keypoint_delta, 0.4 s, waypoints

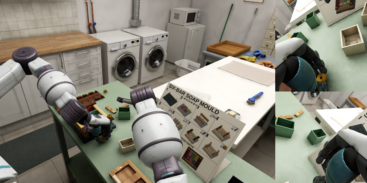R 61 596 691, 0 100 0, 38 0 93, 31, tips 21 32 153, 33 83 155, 9 84 154. L -151 697 680, 0 100 0, -65 0 -76, 18, tips 21 -40 153, 34 -78 154, 9 -78 154. Base. Camera 728, 2 52 86, 100 -4 0

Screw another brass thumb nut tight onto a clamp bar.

R500499499498501497501501505t500499500i500500500m500501500 L473428504508500512489500490t501489497i499505499m500503499 B500500500
